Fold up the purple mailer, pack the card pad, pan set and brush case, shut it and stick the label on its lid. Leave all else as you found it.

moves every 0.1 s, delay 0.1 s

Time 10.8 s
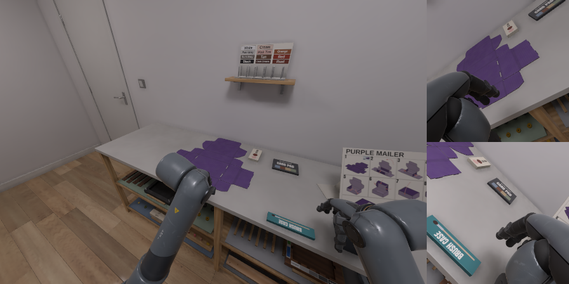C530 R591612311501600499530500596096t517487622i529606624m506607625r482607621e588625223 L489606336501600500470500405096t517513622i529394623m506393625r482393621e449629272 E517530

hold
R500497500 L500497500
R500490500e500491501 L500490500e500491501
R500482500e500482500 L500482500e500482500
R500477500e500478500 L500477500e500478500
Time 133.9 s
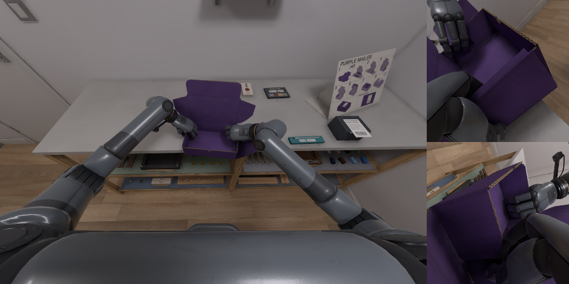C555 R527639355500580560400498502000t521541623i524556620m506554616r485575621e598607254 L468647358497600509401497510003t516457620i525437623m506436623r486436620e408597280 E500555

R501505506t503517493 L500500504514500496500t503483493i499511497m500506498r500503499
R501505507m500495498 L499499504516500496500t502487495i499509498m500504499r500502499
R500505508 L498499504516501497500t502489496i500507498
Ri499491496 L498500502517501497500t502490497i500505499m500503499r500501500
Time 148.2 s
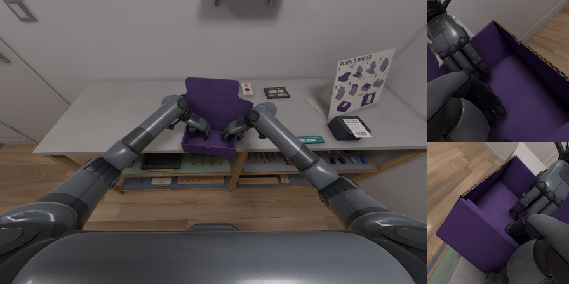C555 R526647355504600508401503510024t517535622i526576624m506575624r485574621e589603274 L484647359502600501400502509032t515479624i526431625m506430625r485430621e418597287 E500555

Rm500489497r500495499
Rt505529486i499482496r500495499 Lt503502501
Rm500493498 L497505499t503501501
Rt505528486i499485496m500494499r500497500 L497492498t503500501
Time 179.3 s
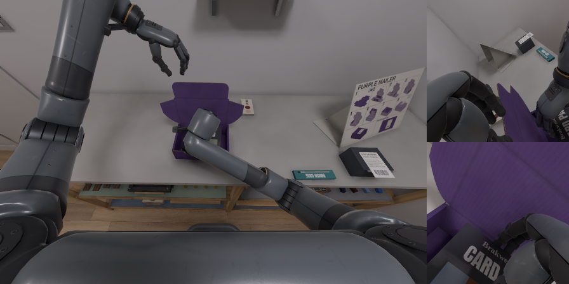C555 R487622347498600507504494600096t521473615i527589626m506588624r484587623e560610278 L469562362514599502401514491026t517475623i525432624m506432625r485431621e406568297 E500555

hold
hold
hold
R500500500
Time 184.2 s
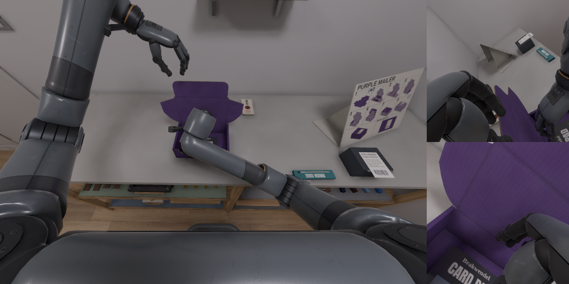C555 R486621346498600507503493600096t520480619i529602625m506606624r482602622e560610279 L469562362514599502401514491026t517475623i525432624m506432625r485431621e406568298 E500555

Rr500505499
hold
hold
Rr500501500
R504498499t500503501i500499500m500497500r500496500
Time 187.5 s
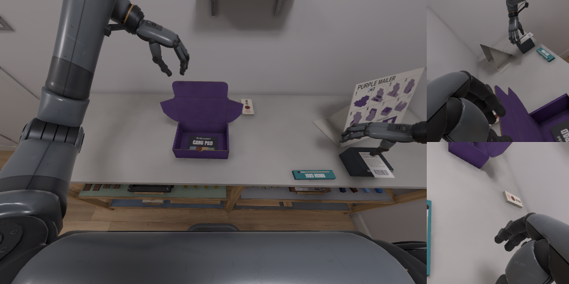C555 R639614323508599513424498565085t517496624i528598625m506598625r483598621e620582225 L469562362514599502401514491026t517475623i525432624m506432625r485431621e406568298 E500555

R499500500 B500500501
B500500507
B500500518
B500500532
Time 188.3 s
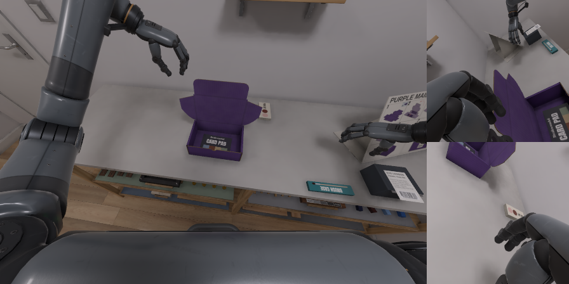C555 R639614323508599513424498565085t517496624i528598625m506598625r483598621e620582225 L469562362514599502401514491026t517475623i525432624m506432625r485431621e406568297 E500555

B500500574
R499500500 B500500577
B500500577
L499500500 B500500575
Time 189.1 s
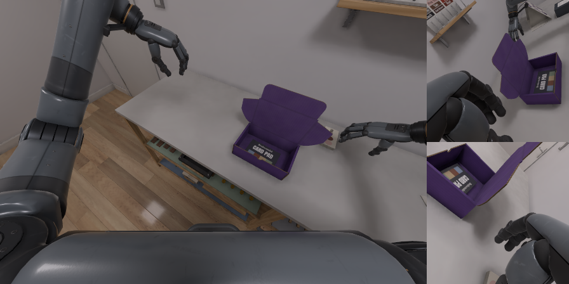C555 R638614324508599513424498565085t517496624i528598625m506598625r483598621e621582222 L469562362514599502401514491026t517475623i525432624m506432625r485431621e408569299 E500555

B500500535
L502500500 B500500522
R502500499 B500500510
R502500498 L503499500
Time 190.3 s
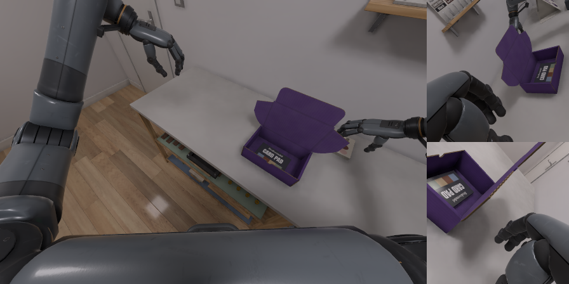C555 R633614331507599513421498561085t517496624i528598625m506598625r483598621e620582232 L462562360514599502402514486026t517475623i525432624m506432625r485431621e403568292 E497555

E389500
E386500
E403500
E436500
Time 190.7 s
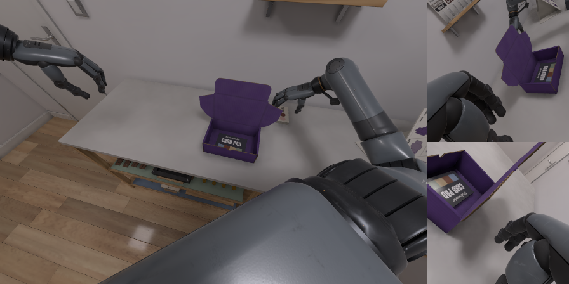C555 R568614383500599515401498515085t517496624i528598625m506598625r483598621e605582290 L404562326511599509421514440026t517475623i525432624m506432625r485431621e385568238 E468555

hold
hold
hold
hold
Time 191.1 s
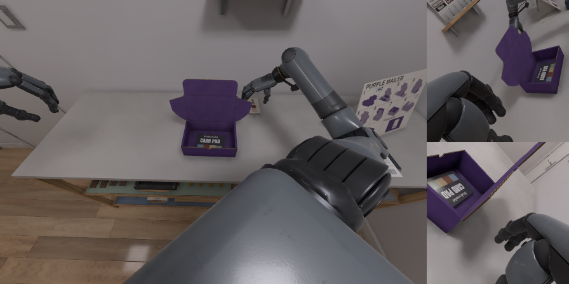C555 R550614390498599515400498504085t517496624i528598625m506598625r483598621e597582301 L393562314510599510428514431026t517475623i525432624m506432625r485431621e385568225 E461555

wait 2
R506504515
R511510530
R514520540
R515526543
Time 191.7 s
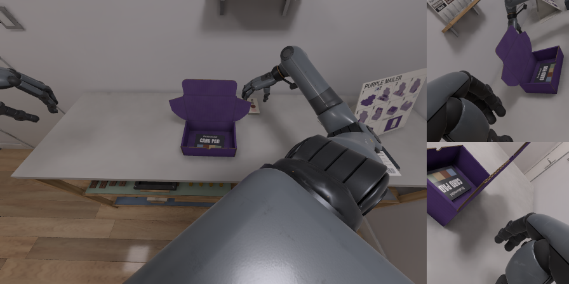C555 R553616396498599515400498504085t517496624i528598625m506598625r483598621e595581307 L393562314510599510428514431026t517475623i525432624m506432625r485431621e384568225 E461555

R515519542
R514510538
R511516530
R508525521
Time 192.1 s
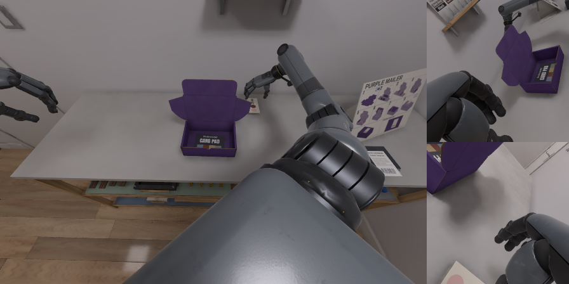C555 R559624413498599514400497503085t517496624i528598625m506598625r483598621e582577322 L393562314510599510428514431026t517475623i525432624m506432625r485431621e384568224 E461555

R504520511
R501508504
hold
hold
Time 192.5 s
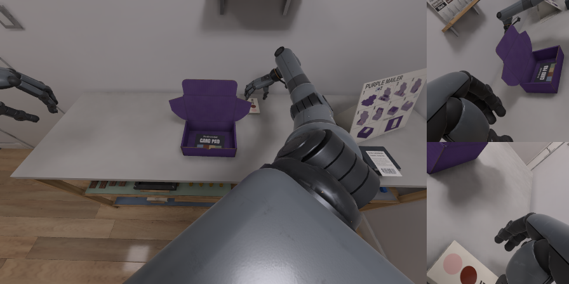C555 R561632419498599514400497503085t517496624i528598625m506598625r483598621e573576329 L393562314510599510428514431026t517475623i525432624m506432625r485431621e385568224 E461555

hold
hold
R501514501500501500500
R503527501
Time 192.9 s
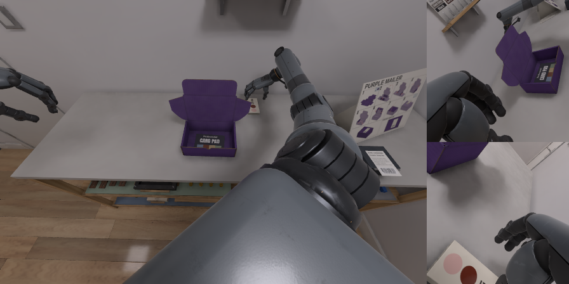C555 R561632419498599514400498503085t517496624i528598625m506598625r483598621e573576329 L393562314510599510428514431026t517475623i525432624m506432625r485431621e385568224 E461555

R502532501
R501530501
R499524500
R498516499
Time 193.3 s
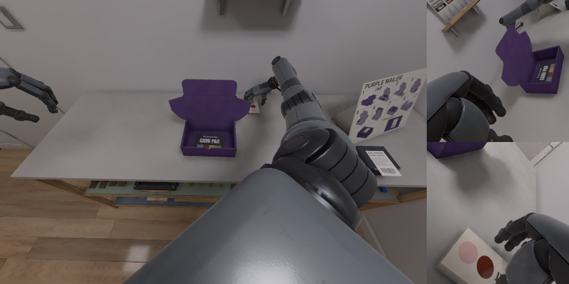C555 R562646419498599514400497504085t517496624i528598625m506598625r483598621e562574335 L393562314510599510428514431026t517475623i525432624m506432625r485431621e384568224 E461555

R499508499
Re501499499
R501501499500500500500
Re503500500
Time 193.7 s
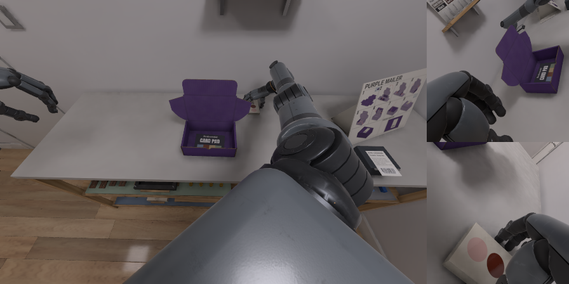C555 R561648419498599515400498504086t516495624i528598625m506598625r483598621e561573336 L393562314510599510428514431026t517475623i525432624m506432625r485431621e385568225 E461555

hold
hold
R501499500t501500500
R501497501
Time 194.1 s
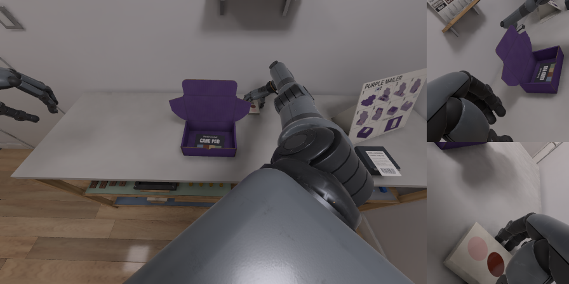C555 R562649419499599515400498504086t516495624i528598625m506598625r483598621e561573336 L393562314510599510428514431026t517475623i525432624m506432625r485431621e385568225 E461555

hold
hold
R500499500
hold
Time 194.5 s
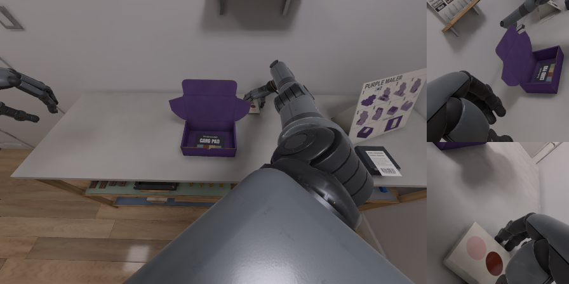C555 R562648419498599515400498504086t517496624i528598625m506598625r483598621e561572336 L393562314510599510428514431026t517475623i525432624m506432625r485431621e385568225 E461555

hold
Rt501508500i499494500m500493500
Rt502520501i498484502m500485500
Rt503526500i498484501m500487500
Rt503522500i499484500m500488501
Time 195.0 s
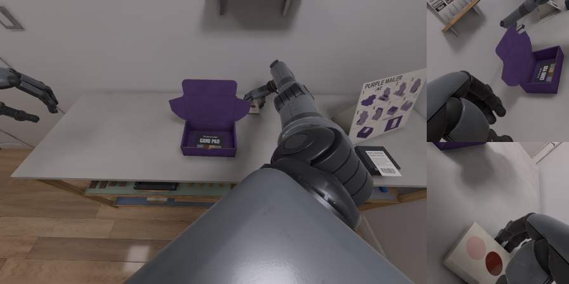C555 R562648419498599515400498504072t518503624i528592625m506591625r483598621e561572336 L393562314510599510428514431026t517475623i525432624m506432625r485431621e384568224 E461555

Rt503526498i499484500m500489501
Rt504532497i499484499m500489500
hold
Rt503531497
Rm500489499
hold
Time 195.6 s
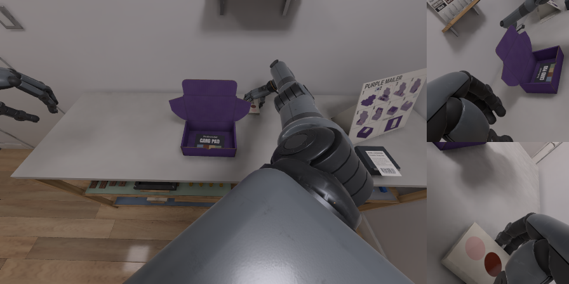C555 R562647420499599515400498504061t520510626i527587626m506587626r483598621e561572336 L393562314510599510428514431026t517475623i525432624m506432625r485431621e385568225 E461555

R500501500
hold
hold
R500497500e510506494
R500491500e520510488
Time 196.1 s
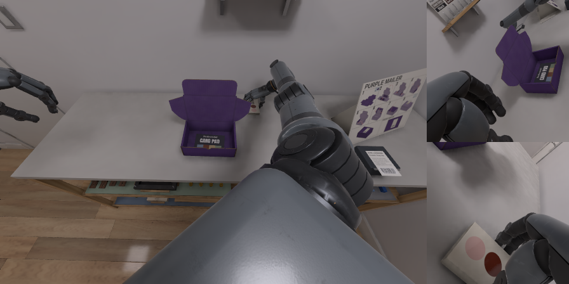C555 R562647420499599515400498504061t520510626i527587626m506587626r483598621e561572336 L393562314510599510428514431026t517475623i525432624m506432625r485431621e385568225 E461555

R500481499e526508485
R500473498500501500500
R502470493500503500500
R504473487500505501500
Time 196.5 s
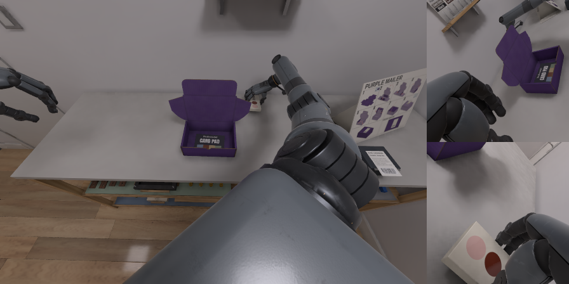C555 R562639419499599515400498505061t520510626i527588626m506588626r483598621e571575330 L393562314510599510428514431026t517475623i525432624m506432625r485431621e384568224 E461555

R506482479499508501500
R508491473499511501500
R509494468499513501500
R510493465499514501500
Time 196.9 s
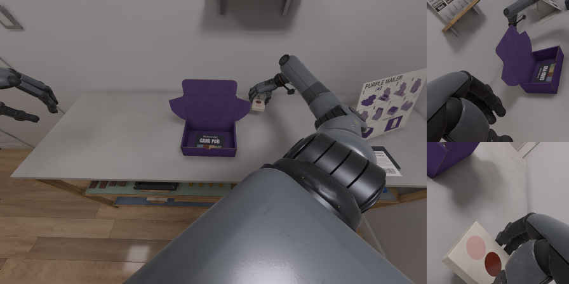C555 R565632410501599514402498520061t520510626i527588626m506588626r483598621e589576316 L393562314510599510428514431026t517475623i525432624m506432625r485431621e384568224 E461555

R511489461498516502500
R512485457498517502500
R514480453498518501500
R514479453498519501500
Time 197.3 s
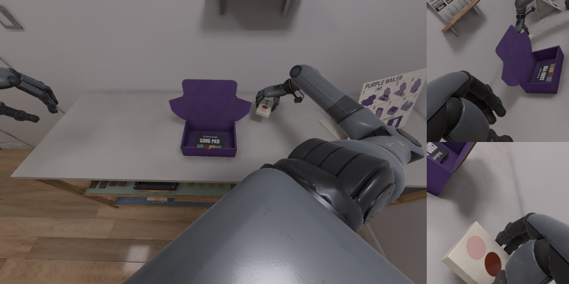C555 R570626392502599512410497543061t520510626i527588626m506588626r483598621e604574295 L393562314510599510428514431026t517475623i525432624m506432625r485431621e385568224 E461555

R509486470499512501500
R503496490
R500501501499500500500
R500502502
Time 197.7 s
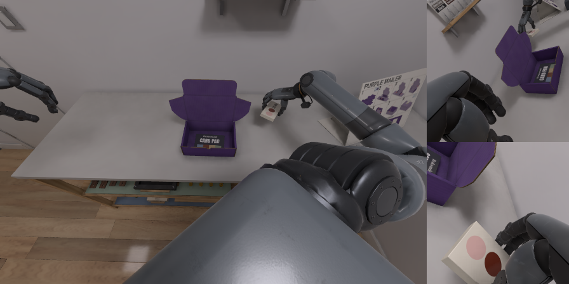C555 R574621382503599511417496556061t520510626i527588626m506587626r483598621e610572279 L393562314510599510428514431026t517475623i525432624m506432625r485431621e385568225 E461555

hold
R499499499
R498499500 L501499499 B500500498
R498500501 L501500502 B500500496
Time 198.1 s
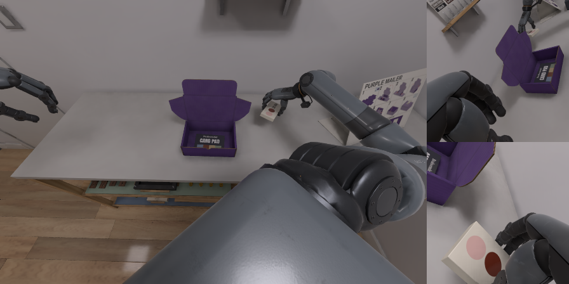C555 R573621382503599511417496556061t520510626i527588626m506587626r483598621e610572279 L393562314510599510428514431026t517475623i525432624m506432625r485431621e384568225 E461555

R498501501 L502501504500501500500 B500500494
R497501501500499500500 L503500503 B500500493
R495500501 L503499502 B500500492
R494499502500499500500 L502499502 B500500491
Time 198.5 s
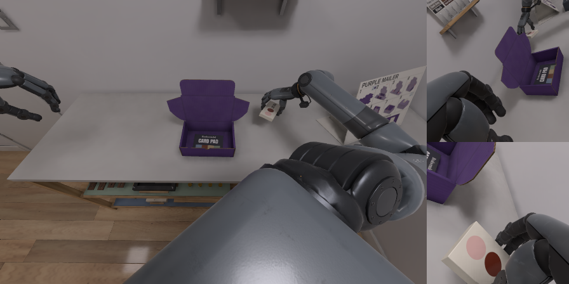C555 R572622383503599511417497555061t520510626i527588626m506587626r483598621e609572280 L394562315510599510428514432026t517475623i525432624m506432625r485431621e385568225 E461555

R492499503500499500500 L501500502500501500500 B500500489
R490500504500498500500 L501500502 B500500488
R488500504500498500500 L502500502 B500500487
R487499504500498500500 L502500502 B500500487
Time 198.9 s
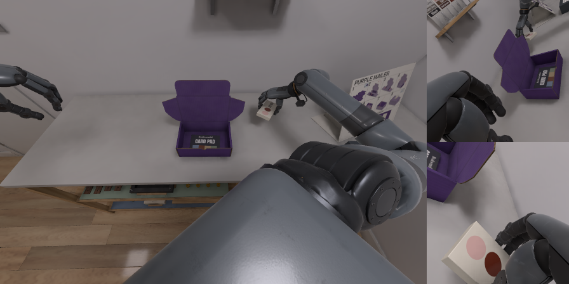C555 R568622384503599511415497553061t520510626i527588626m506587626r483598621e609572282 L395562316510599510427514433026t517475623i525432624m506432625r485431621e385568226 E461555

R486499505500497500500 L502500501 B500500486
R484499505500497500500 L501500501500501500500 B500500484
R483500505500497500500 L502500502 B500500483
R482500505500497501500 L502500502 B500500482
